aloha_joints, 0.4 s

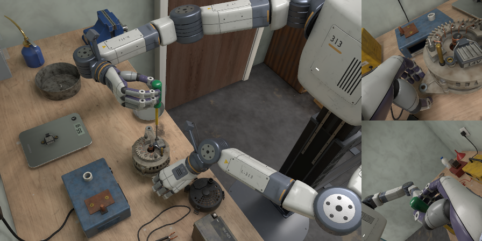R joints 73 33 -71 36 -18 110 170, 562 -219 361, -85 53 -4, 53 85 5, 19, tips 16 33 123, 21 67 125, 4 67 124, -13 65 123, -28 64 109. L joints 61 7 -91 78 26 -58 91, 579 -115 52, 0 -28 -96, -100 1 0, 44, tips 15 -17 124, 21 -76 125, 4 -76 125, -12 -76 122, -28 -79 109. Torso joints 845. Base. Camera 833 280 914, -38 -52 -77, -85 53 6
[1.067, 0.131, -1.590, 1.358, 0.458, -1.018, 1.596, 0.46, 0.015, -0.017, 0.124, 0.021, -0.076, 0.125, 0.004, -0.076, 0.125, -0.012, -0.076, 0.122, -0.028, -0.079, 0.109, 1.278, 0.584, -1.244, 0.623, -0.311, 1.919, 2.971, 0.20, 0.016, 0.033, 0.123, 0.021, 0.067, 0.125, 0.004, 0.067, 0.124, -0.013, 0.065, 0.123, -0.028, 0.064, 0.109, 0.845, 0.000, 0.000, 0.000]

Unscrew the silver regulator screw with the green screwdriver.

[1.067, 0.130, -1.590, 1.359, 0.458, -1.019, 1.597, 0.46, 0.015, -0.017, 0.124, 0.021, -0.076, 0.125, 0.004, -0.077, 0.125, -0.012, -0.077, 0.122, -0.028, -0.079, 0.109, 1.249, 0.723, -1.215, 0.840, -0.282, 1.721, 3.020, 0.05, 0.018, 0.058, 0.113, 0.021, 0.053, 0.121, 0.004, 0.058, 0.121, -0.013, 0.061, 0.122, -0.028, 0.064, 0.109, 0.845, 0.000, 0.000, 0.000]
